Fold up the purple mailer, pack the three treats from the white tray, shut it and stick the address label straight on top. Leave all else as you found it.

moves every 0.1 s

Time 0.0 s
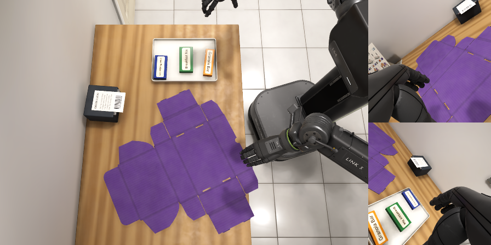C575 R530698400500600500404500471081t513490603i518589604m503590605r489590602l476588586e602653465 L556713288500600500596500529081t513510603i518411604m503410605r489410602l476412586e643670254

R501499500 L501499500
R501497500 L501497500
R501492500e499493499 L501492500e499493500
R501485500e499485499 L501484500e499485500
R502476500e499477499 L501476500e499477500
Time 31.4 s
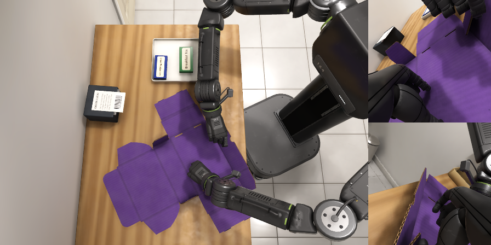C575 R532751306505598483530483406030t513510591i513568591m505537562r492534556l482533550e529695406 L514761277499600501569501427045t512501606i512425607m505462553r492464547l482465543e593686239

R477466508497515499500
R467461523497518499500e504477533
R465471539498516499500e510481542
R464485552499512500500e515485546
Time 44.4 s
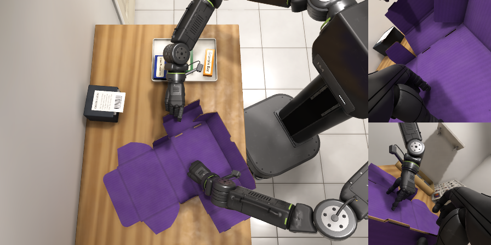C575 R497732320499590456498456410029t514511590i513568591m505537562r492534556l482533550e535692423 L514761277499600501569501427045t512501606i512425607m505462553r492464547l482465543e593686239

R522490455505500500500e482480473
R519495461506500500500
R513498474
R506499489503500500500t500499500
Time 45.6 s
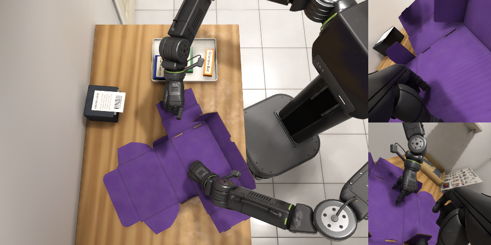C575 R496721323500598479498479402030t513510591i513568591m505537562r492534556l482533550e530678419 L514761277499600501569501427045t512501606i512425607m505462553r492464547l482465543e593686239

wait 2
Rt500500501i500501502m500500501
Rt501497506i500506508m500501510r500499504l501499501
Rt502490512i502513513m499508527r499500519l502496510
Rt499484512i503516511m498532540r497524543l499509532
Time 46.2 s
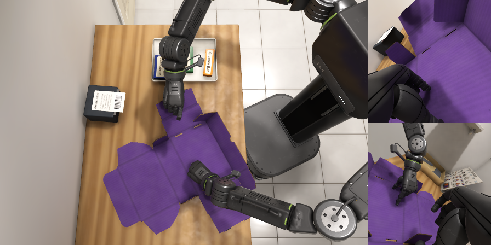C575 R496721323500598480498480402037t514507597i513575599m505537573r492532561l483531553e530678419 L514761277499600501569501427045t512501606i512425607m505462553r492464547l482465543e593686239

Rt500483507i504512506m498550532r497547542l495536539
Rt500489501i503505501m499545516r499550527l492556524
Rt500495499i502503500m500523502r500534506l493546506
Rm500510499r501518499l499522496
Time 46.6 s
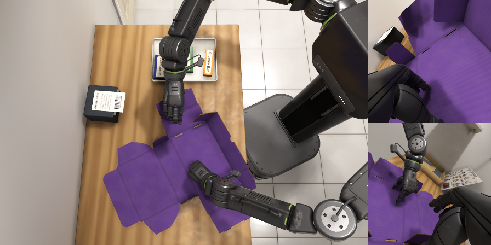C575 R496721323500598480498480402081t514491604i517586605m503584606r489577604l477572591e530678419 L514761277499600501569501427045t512501606i512425607m505462553r492464547l482465543e593686239

Rt499499500r500509498l501507497
Rm500503500l501503498
Rl500502499
Rt500502501i500496501m500497500r500498500l500501500 L502507500
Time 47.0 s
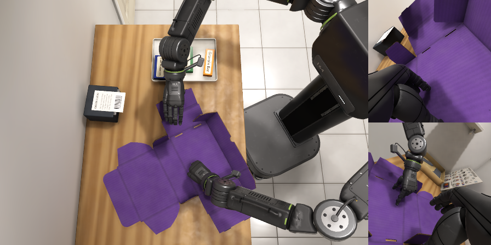C575 R496721323500598480498480402081t513490603i518589604m503590605r490590602l476586586e530678419 L514761277499600501569501427045t512501606i512425607m505462553r492464547l482465543e593686239

Rt500503501i500494502m500499500r500495500l500499501 L502503500t500495501i501501500m500501502r500500501l500500501
R501500497501500500500t500517504i500488503m500495501r500496500l500498501 L502498500t500503499i501493498m500500505r500501503l500501503
R509504484506497500500t500503501i500499500m500497500e493494483 L501493500t500509498i501487497m500501508r500502507l501503505
R518509468511494501500t500512502i500494501m500495500e486489464 L502487500500499500500t500504499i500492498m500501508r500502508l501502506
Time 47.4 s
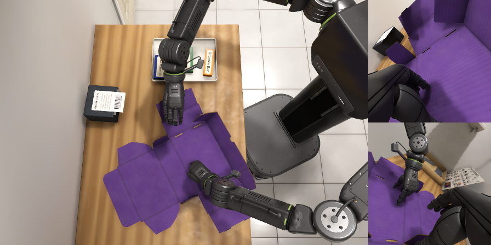C575 R496722322500598481498481402071t513499606i518580607m503586606r490585602l476584588e530677418 L514761277500600500568500427048t512503605i512422607m505463557r492465550l482466545e593686239

R522519457513491501500t500495499i500505499m500500499l500502499 L507469498502493503500t500498498i500500495
R519529453512491501500m500501500l500501500 L515453496505487506500t500491494i500510490e520460477
R514535457509492501500i500504499m500501500 L522447495507482508500t500488489i500511487l500500501
R510537462506494501500l500499501 L528451495507480509500t500489487i500508489e527439480
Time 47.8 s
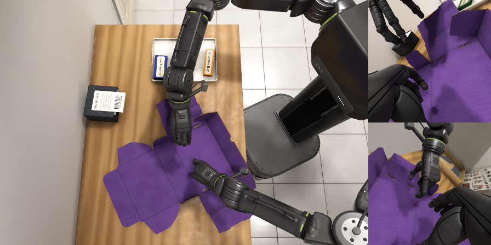C575 R502730308501600495508495400077t513495605i518584606m503585605r490585602l476586587e525676402 L517749276494600504576507436039t513497600i513428597m505464562r492466556l482467550e598674233

R506536469504495501500 L531463497506480508500t501488498i501509500m500500499r500500499l500500499e524446487
R504533477503496501500 L530475500505483506500t500500497i500501498m500499500r499500500l500500501e524465488
R503530483502497501500 L528487503505486504500t500498497i500500499l500500501e528501483
R502528487501498501500 L526494503503487503500t500490495i501509495m500500499r500500499l500500499e534527478
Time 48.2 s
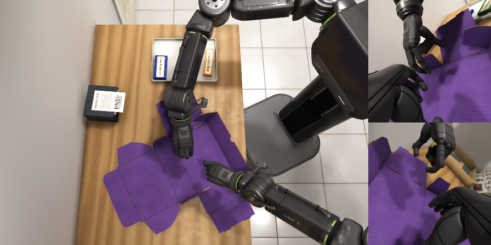C575 R503742299500600500514499401078t513494605i518584605m503585605r490585602l476585588e524681390 L527739275485599507587517455029t513490592i513432592m505463562r491467556l482467550e608662227

R502529489501498501500 L526496500502486504500t500502498i500499498m500501500r501500500l501500500e536538479
R502538492 L533497498501481505500t500502499
R502547496 L543499496502476507500i499494500m500500501l500500501
R502545499 L550501496502472508500
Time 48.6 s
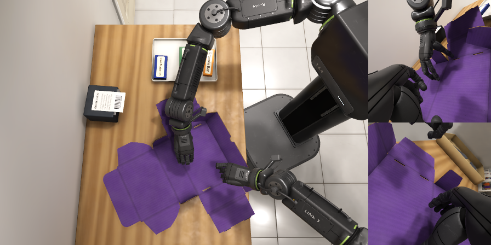C575 R504755296500600500515500401078t513494605i518584605m503585605r490585602l476585588e525688384 L538738274478597505594522475029t513489591i513432591m505464562r492467556l482467550e622675220

R501535501 L551502495502471509500r499500500
R501523501 L546509495502474508500
R500516501 L538518494501478507500e528526500
R500512502 L527530493501484505500e517523503
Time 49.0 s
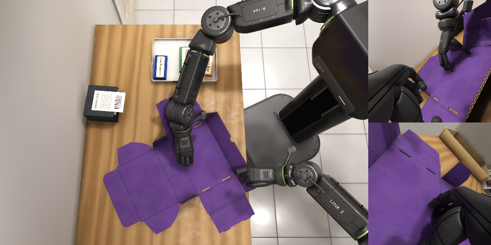C575 R504761296500600499515499401078t513494605i518584605m504585604r490585602l476585588e527694383 L551740272469595500595531500030t513490591i513432591m505463563r491467556l482467550e636687218

L517538491500488503500
L511542490500491502500
R500510502m500500502 L508541490500492502500
L505530493
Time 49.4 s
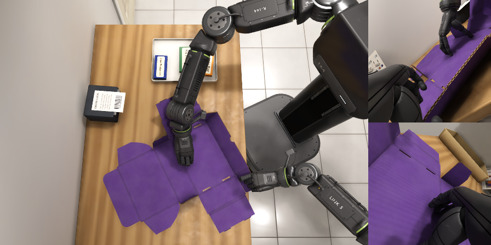C575 R504762296499600498515498401079t513493604i518584605m504584604r490585602l476585588e527694382 L557755269466594496593534513030t513490591i513432591m505463563r491467556l482467550e639694220

Rt499501500
Rm499501503
L500501500
Rt499502500
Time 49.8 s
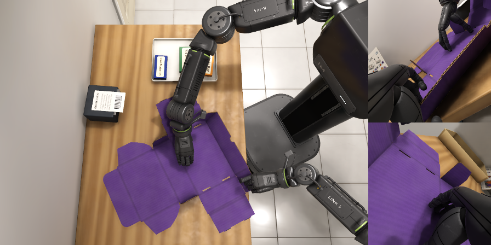C575 R504762296499600498515498401079t513493604i518584605m504584605r490585602l476585588e527695382 L557757268466594496593535514030t513490591i513432591m505463563r491467556l482467550e640696220

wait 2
Rm499501502
Rt499503501 L498501499
hold
Rm498502502 L498501499
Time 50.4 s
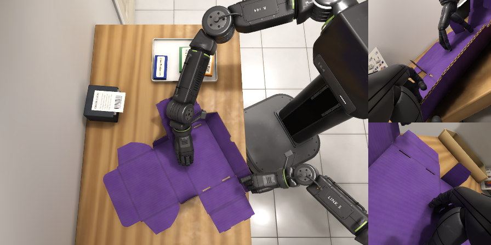C575 R504761296499600498515498401079t513493604i518584605m504584605r490585602l476585588e527695383 L557757268466594496593535514030t513490591i513432591m505463563r491467556l482467550e640696220

hold
hold
Rt499503501 L492495492500503499500
L485489486500508497500
L478484484500513495500
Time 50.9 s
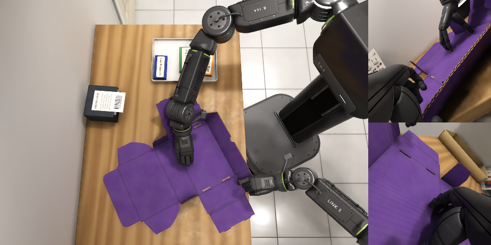C575 R504761296499600498515498401078t512494605i518584605m503584605r490585602l476585588e527695383 L555756265467594497594533510030t513490591i513432591m505463563r491467556l482467550e640694220

L475483490500518493500e488471494
Rm498502502 L471483498500520492500
L468483505499521491500
L467483513499521491500
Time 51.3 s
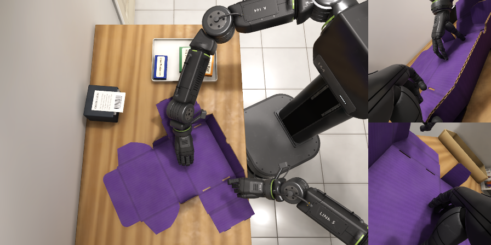C575 R504761296499600497515498401078t512494605i518584605m503584605r490585602l476585588e527695383 L546750265476597503596524488030t513490591i513432591m505463563r491467556l482467550e634685218

L467485521499522491500
L471490528498522492500
Rm499503502e501503494 L476494533498523494500e447462518
Rt500503500 L484499535498524496500e452464520
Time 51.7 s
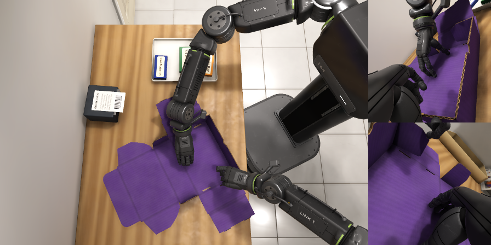C575 R504761296499600497515498401078t512494605i518584605m503584605r490585602l476585588e527695383 L538747273485599506593516467030t512490591i513432591m505463563r491467556l482467550e618674221

L490502535499524498500e458469521
Rm498503502 L496505534500523499500t501499499
Rm498503502 L501507532500522499500
L506508529500522500500
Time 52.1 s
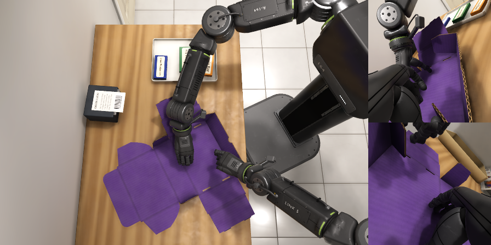C575 R504761296499600497515497401078t513494604i518584605m504585606r490585602l476585588e527695383 L536749285488599509579514441029t513489591i513432591m505463563r491467556l482467550e605665228

L510509526500521500500
L513508522501520501500
L514508517501519501500
Rm497503501 L512506512502515501500t501501500
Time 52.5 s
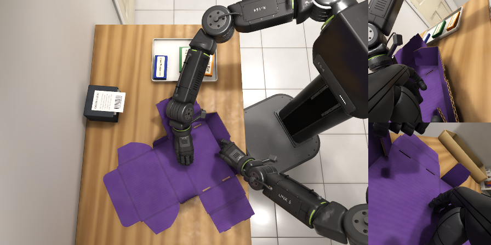C575 R504761296499600497515497401078t513494604i518584605m504585606r490585602l476585588e527695383 L540751293490599512563516424029t513489590i513432591m505463563r491467556l482467550e598660234

L510505508502511501500
L506503505
hold
Rt499502501
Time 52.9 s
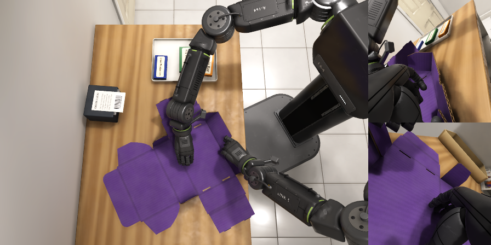C575 R504761296499600497515498401078t513494604i518584605m504585605r490585602l476585588e527695383 L542752295490598514558517420030t513490591i513432591m505463563r491467556l482467550e596659236

L500500500501500500500
hold
hold
L490483488501494501500
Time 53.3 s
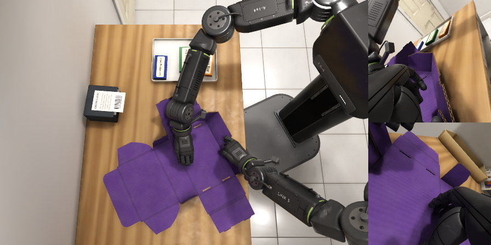C575 R504761296499600497515498401078t512494605i518584605m503585605r490585602l476585588e527695383 L542752295490598515558518420030t513490591i513432591m505463563r491467556l482467550e596659236

L483467475502487502500
L487460458502484502500t500501500
Rm497503501 L499467448502484502500e539479479
L513481441501487501500t499500500e550493471
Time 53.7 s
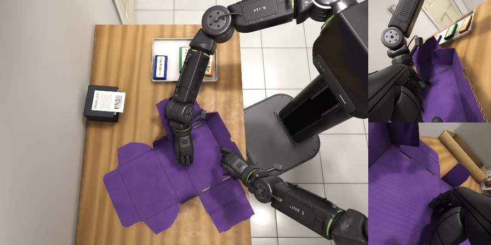C575 R504761296499600497515498401078t512495605i518584605m503585605r490585602l476585588e527695383 L539741284485598515568521430030t513490591i513432591m505463563r491467556l482467550e604652232

L520492438501489500500e555508468
L520503434501491500500e553516471
Rt500501501 L515511432500492500500e543520478
Rm498503501 L507519431500494500500e534525483
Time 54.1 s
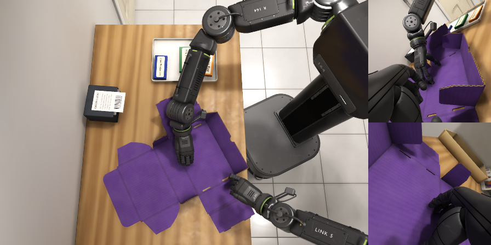C575 R504761296499600497515498401078t512494605i518584605m503585605r490585602l476585588e527695383 L545741261483597514576522439030t513490591i513432591m505463563r491467556l482467550e621655222

L500524432500495500500e524533487
L496528434500496500500e518539490
Rm498503501 L494532438500496500500e511544493
Re501502495 L493539450e502545498
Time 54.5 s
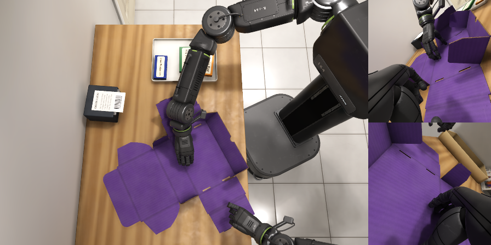C575 R504761296499600498515498401078t512494605i518584605m503584605r490585602l476585588e527695383 L544748242482597514579523443030t513490591i513432591m505463563r491467556l482467550e628667219

Rt501502500 L492543465499498499500e492540503
L494535481e490528504
Le493514503
L498508499499499500500
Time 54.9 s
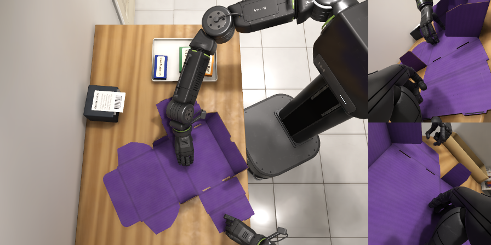C575 R504762296499600498515498401079t513493604i518584605m503584605r490585602l476585588e527694382 L543760232483598513580522444030t513490591i513432591m505463563r491467556l482467550e625678219

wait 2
Rt501503501
Rm498504502
hold
L498504501
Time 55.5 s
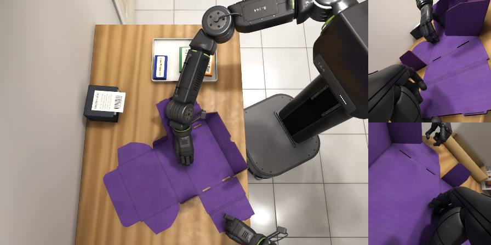C575 R504761296499600498515498401079t513494604i518584605m503585605r490585602l476585588e527694383 L543760233483598513580521444030t513490591i513432591m505463563r491467556l482467550e625678219

Rt501503501 L497508502
L497511503
L497512504499500500500
L497510505
